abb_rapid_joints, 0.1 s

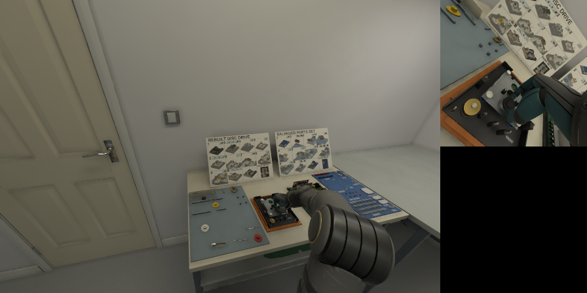R joints 53 18 16 110 41 30 -72, 459 -220 42, 1 1 -100, 100 3 1, 16, tips 12 19 104, 12 58 105, 6 38 53. Torso joints 427. Base. Camera 29 141 629, 87 -16 -46, -18 -98 0
MoveAbsJ [53.4,17.5,16.0,110.0,40.5,30.2,-72.5], vmax, fine, tool0;
g_MoveTo 16.2;
Set_thumb [11.8,18.9,104.3];
Set_index [12.2,57.8,105.4];
Set_middle [5.7,37.5,52.7];
Set_torso [427.4];
Set_base [0.0,0.0,0.0];

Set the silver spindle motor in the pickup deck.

MoveAbsJ [53.6,16.1,16.3,108.3,38.6,36.0,-74.0], vmax, fine, tool0;
g_MoveTo 19.9;
Set_thumb [11.8,15.4,104.3];
Set_index [12.2,61.4,105.4];
Set_middle [5.7,37.0,53.7];
Set_base [0.0,-0.2,0.0];
